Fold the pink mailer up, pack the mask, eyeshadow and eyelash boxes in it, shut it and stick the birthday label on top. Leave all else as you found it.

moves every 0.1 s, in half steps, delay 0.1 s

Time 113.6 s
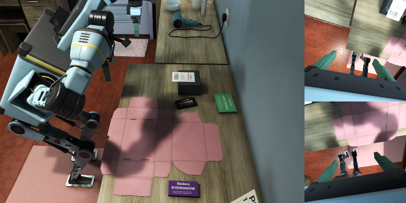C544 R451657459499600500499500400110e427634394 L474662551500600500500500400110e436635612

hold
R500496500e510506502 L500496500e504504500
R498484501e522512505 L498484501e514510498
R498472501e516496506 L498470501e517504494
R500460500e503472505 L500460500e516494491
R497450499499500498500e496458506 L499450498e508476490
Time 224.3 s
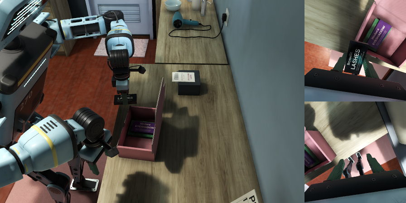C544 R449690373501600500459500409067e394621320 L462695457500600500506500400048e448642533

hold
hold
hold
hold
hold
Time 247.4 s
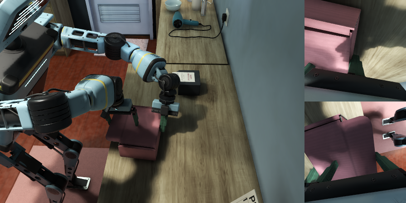C544 R461708432512599498402512516110e427619369 L502716429485586452598505480000e451654502

R511512499496502471500
R513512499494500468500
R514512498494500468500
R516510497496500471500
R518508496496502473500e501494526
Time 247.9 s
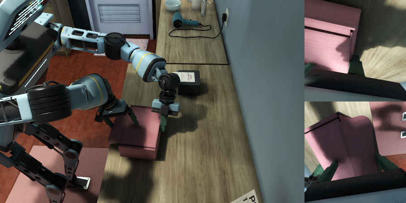C544 R462712432538592494409539515109e427615374 L502716429485586452598505480000e451654502

R522504494496502471500
R526496495496500471500
R531484495
R531476495500502496500
R528474494502502508500
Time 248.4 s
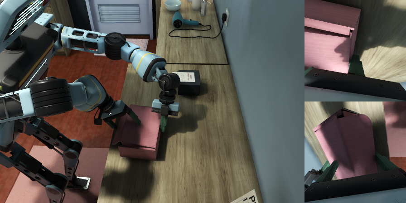C544 R467711431552585491416553514109e427614377 L502716429485586452598505479000e451654502

R524474495501500517500
R522474496504500522500
R522474496505502524493
R513472499505500520500
R506472499504500514488
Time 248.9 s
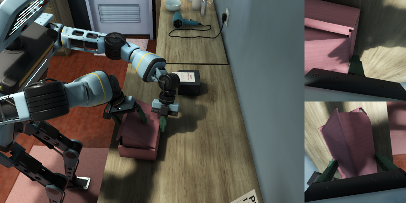C544 R472703430534594494407534516102e426613372 L502716429485586452598506479000e451654502

R513480499
R522492496501500502488e502502504
R531498495499500498500e502500508
R531506495497500495500e503506507
R522504496e503508503
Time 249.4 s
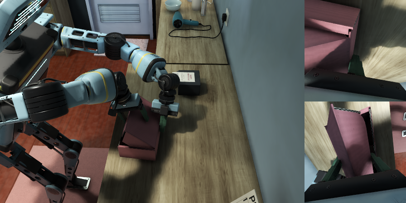C544 R477701429532595494407533516086e426612372 L502716429485586452598506479000e451654502

Re501502502
hold
hold
R494506501504500514490
R487512501505500526494
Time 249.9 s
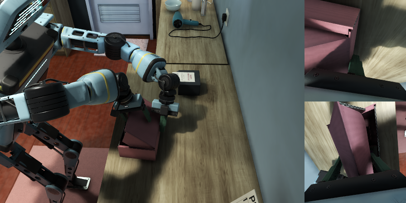C544 R478701429532595494407533515086e426613372 L502716429485586452598506479000e451654502

R487512501505500524500
R484518503502500519504
R484520503503500516500
R484516503503500516506
R482516504505500520500
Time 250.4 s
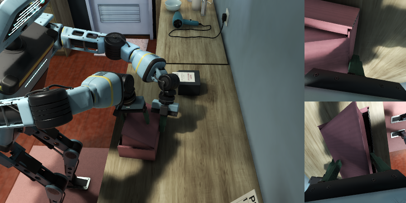C544 R475703430515599497403515516095e428619371 L502716429485586452598506479000e451654503

R484516503505500520509
R484516503505500520500
R486514502502500519500
R487510501501500517500
R486506502503500516496 L504494505
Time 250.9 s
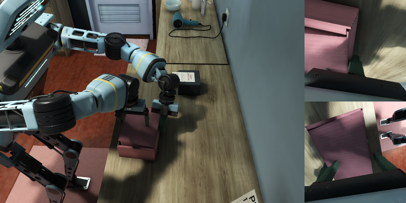C544 R472706430501600500401501517105e429624371 L502716429485586452598506479000e451654503

R471492504501500506500 L522470525
R451480507498500496500 L540446548502500499500
R424482513500500496500e484454485 L530440570503508492500
R413496516 L509446582507518486500e505452573
R441512512 L497452589510522482500
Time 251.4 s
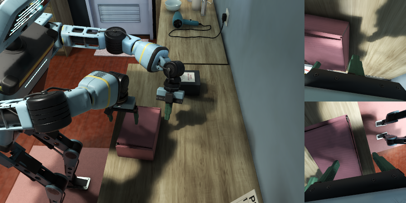C544 R457703433500600500401500517101e427616369 L508704443487588455596501473000e452646511

R479526503 L492452592510522482500
R497532499 L490454593511522482500
R502532499 L487456587511522482500
R502522499 L481464577508526483500
L475476566506528484500
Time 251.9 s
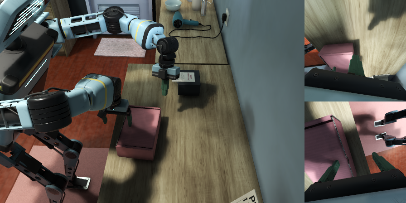C544 R454708433501600500401501517100e427619369 L504692467494594465587487452000e448636535

L472488555506528484500
L471490546506530484500
L466494542505532487500
L464496541505532487500
L464496541504532485500
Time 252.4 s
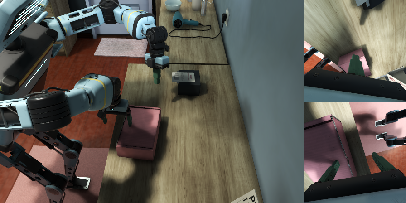C544 R454708433502600500401502517100e427618369 L496689479499595470570479431000e443634548

L464496541504532485500
L464496541504532485500e465492549
L467496539504530485500
L480498524503518492500
hold
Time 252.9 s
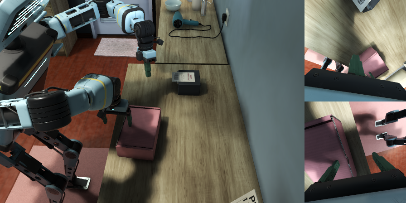C544 R454708433502600500401502517100e427618369 L486688490505596473543473414000e433633563

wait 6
L502502499
hold
hold
hold
R499478498
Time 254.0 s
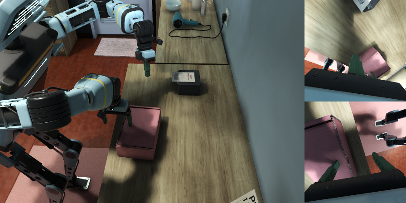C544 R454708433502600500401502517100e427618369 L486688490504596473543474414000e433633562

R499448494500498504486
R501444469503486501500
R501464440503472497476
R503476426505468496500
R505478425505468496485
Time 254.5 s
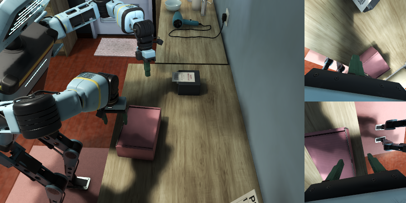C544 R454698424502600502400502503072e424614361 L486688490504596473543474414000e433633562

R506478427505466496500
R506478427504466494485e458496429
R505478425504468494500e456498432
R504478423505468496485e454506433
R505478425505466496500
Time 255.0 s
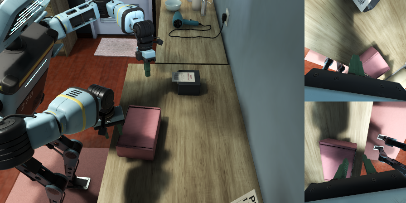C544 R456692402506599509405509470029e410614336 L486688490504596473543474414000e433633563

R503480426502466495485
R505478425502468495500
R505478425504468494485
R505478425505466496500e450512455
R504480432503468497500
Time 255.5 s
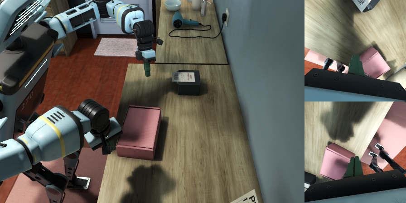C544 R457686383508599514418515445000e399618323 L486688490504596473543474414000e433633563

R503488459501482497500
R500496487
R500500500500498500500
hold
hold
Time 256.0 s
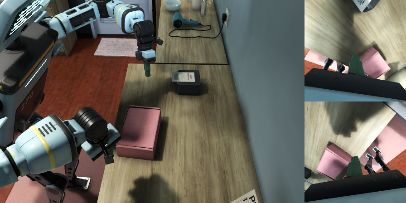C544 R457684376508598517426517435000e393620319 L486688490504596473543474414000e433633562

B500500501
B499500510
B496501527
B492501544
B490501555
B490501559
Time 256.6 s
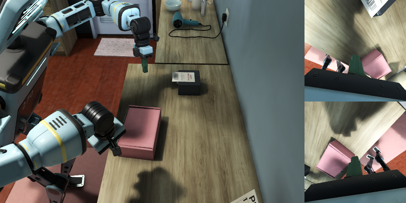C544 R462684388506598517432517429000e406620326 L480688504507596474551474418000e417633573

B490501557
B492501548
B495500531
B498500513
hold
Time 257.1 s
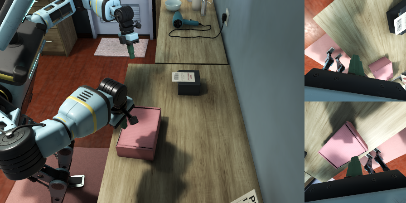C544 R466684410503598518445516418000e420620338 L464688528511596475564474428000e394633584

hold
hold
hold
hold
L501500497
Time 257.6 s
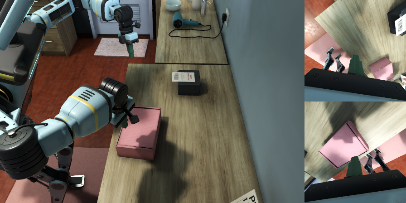C544 R466684410503598518445517418000e420620338 L465688527511596475564474428000e394633583

L502502490497502499500
L505502482492504497500
L507504472489504494500e502502499
L512504464484504494500e506496495
L515502456481506491500e508500494
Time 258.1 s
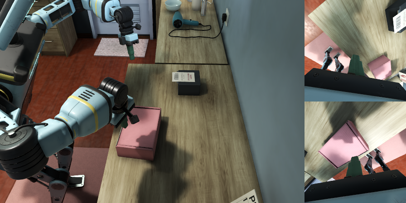C544 R467684410503598518445517418000e420620338 L466689524513595470562469428000e395633583

L516500449478506490500e508504494
L518502443475506489500e510506493
L523496439474504486500e510506493
L524496436470502483500e512510492
L527490435467500482500e510510493
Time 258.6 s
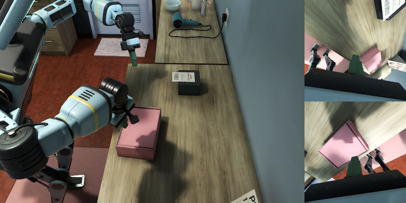C544 R467684410503598518445517418000e420620338 L470689509519585450555449434000e398634581

L530488436467498482500e513506490
L534486440467494480500e513506490
L537482448468490477500e513508490
L540484453468488479500e515514489
L544480462470484478500e513512490
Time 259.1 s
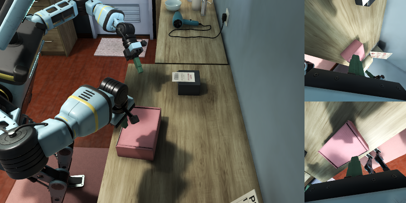C544 R467684410503598518445517418000e420619338 L480685491537558428544420458000e402637578

L547486472472478478500e513516490
L547486483477474478500e511512491
L548492493480472481500e514510487
L549494506483468482500e512508488
L547500516485466483500e512510488
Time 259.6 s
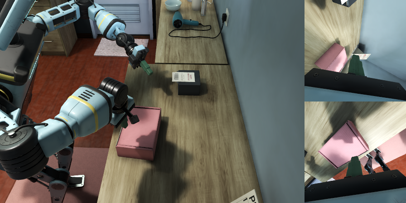C544 R467684410503598518445517418000e420619338 L493681486562532428533407486000e406640574

L546510527491462484500e512512488
L539514533493462485500e512512488
L535516537497462488500e510510489
L528520542500464491500e513510485
L523520545503464492500e508508490
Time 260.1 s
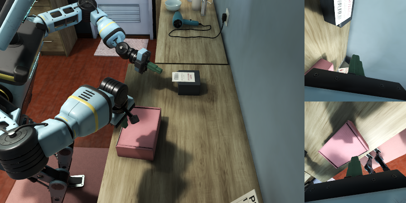C544 R467684410503598518445517418000e420620338 L503684493584519449523403501000e408643571

L516524545506466495500e508508490
L512524545507468497500
L506522541507472497500
L502520537508476498500
L502518532507478501500
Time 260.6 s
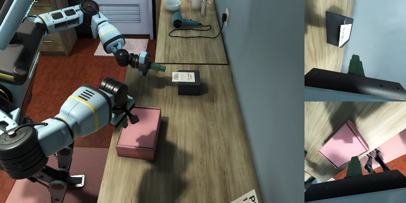C544 R467684410503598518445517418000e420619338 L507691506597516480517401502000e411645568

L500516529506482499500
L499512522504486500500
L499508516503490501500
L499504507
L499504503502498499500
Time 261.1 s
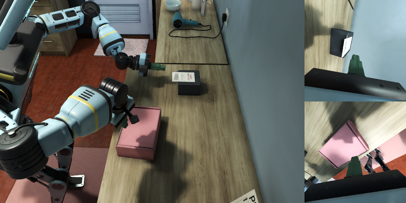C544 R467684410503598518445517418000e420619338 L507694512598517494517402500000e412646567

L500500500
hold
hold
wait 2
L499498498
hold
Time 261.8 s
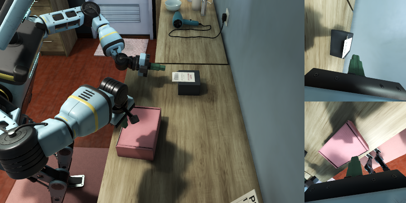C544 R467684410503598518445517418000e420619338 L507694512598517495517401499000e412646567

hold
hold
L513534499500500500521
L524564495501500502530
L531562495
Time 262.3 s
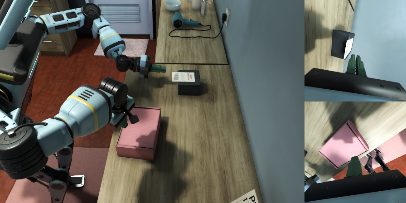C544 R466684410503598518445517418000e420619338 L510701511598518495518402499019e414650564

L531540497500502500500
L530522497
L530508497
L531502497
L528502498
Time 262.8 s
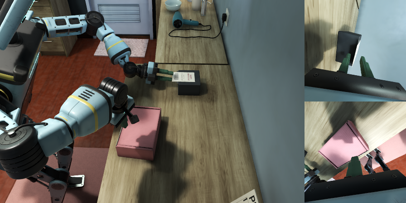C544 R466684410503598518445517418000e420619338 L517707511598517494517402499030e416655559

L517500499
L507500501500500500485
L500498500
L500496500500500500479
hold
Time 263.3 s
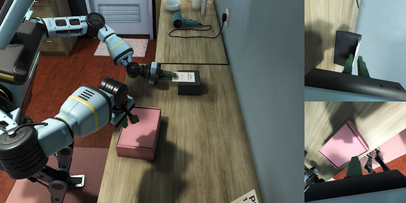C544 R467684410503598518445517418000e420619338 L521707510598518494518402499009e418656556

L500498500
hold
hold
hold
R506506464500510500500 L496478500
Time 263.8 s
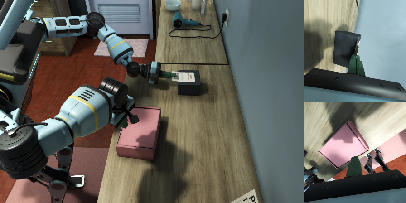C544 R467684410503598518445517418000e420619338 L521706510598518494518402499000e418655556

R511512429500520500500 L491456500
R511514414500524500500 L485434496
R511514414500524500500 L481428491
R512514415500524500500 L472446469e502458504
R512514422500522500500e463516467 L463474444500502500500
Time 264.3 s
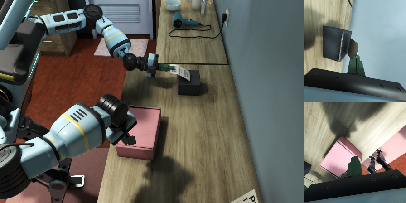C544 R469687388507598517429517431000e409625326 L516691507598517494517402499000e416645561

R508510450500512500500e479506483 L458490423
L455496417500502500500
L454504413
L454500413500502500500
L454500413500504500500
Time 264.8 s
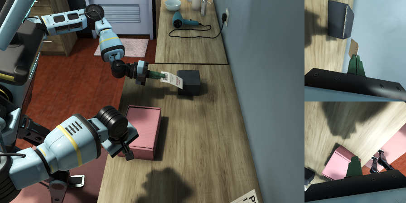C544 R470689382508598517426517435000e407626324 L505690487598518492518402498000e420644554

L454502413
L454502413500502500500
L454500413500502500500
L454500413500504500500
L454502413
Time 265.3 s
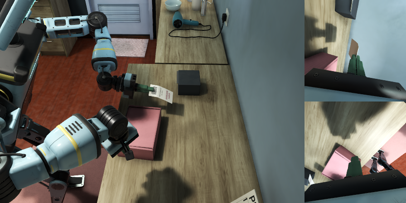C544 R470689382508598517426517435000e407626324 L492690464598518489518402498000e426647540

L454502413500502500500
L453502412500502500500e513496417
L454500413500504500500e509482410
R499500498 L454500415
L452502414500502500500
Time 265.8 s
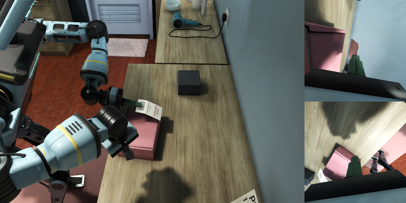C544 R470689382508598517426517435000e407626324 L478690438597518486517402497000e429648515

L456502419500502500500
L472500449
hold
L500500500
hold
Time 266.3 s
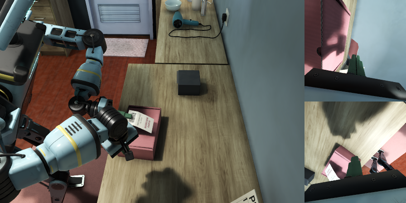C544 R470689382508598517426517435000e407626324 L472690427597518486517402497000e428650504

R501500506 L497504499
R504504533496502500500 L488528499
R509510562494502501500 L481552498
R512512578492500502500 L487550500
R512510578492500502500e557478562 L491540500
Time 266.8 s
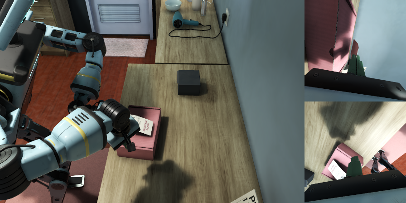C544 R472690391507599513425514435000e412625328 L469698426597518485518402497000e427654503

R509510577494500501500e550478561 L496528500
R509510573494500501500 L498522501
R506508546 L498512501
R502502514
L499500498
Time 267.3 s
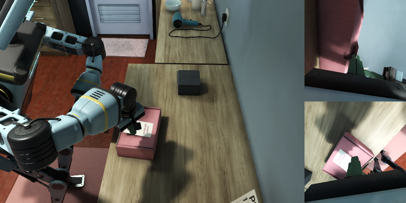C544 R474693408506600508425510435000e424620343 L468704426597518485517402497000e426658502

hold
hold
hold
L501500502
L501502502
hold
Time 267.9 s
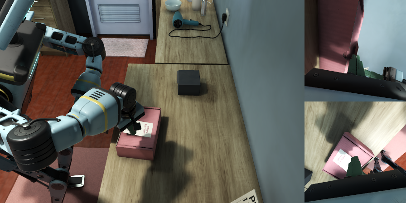C544 R474692407506599508425510434000e424621343 L468704426597518485517402497000e426658502

hold
hold
R504514529496500500500
R508528556492500502500
R509532568490500502500
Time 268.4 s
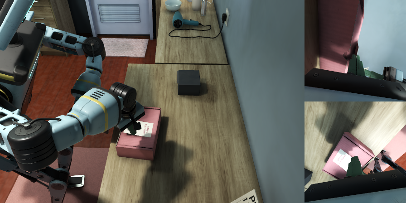C544 R474694409506600507425509435000e426621345 L468704426597518485517402497000e426658502

R508534565491500500500
R503542549493500499500
R499552531496500500500e522516543
R500546515
R503530505
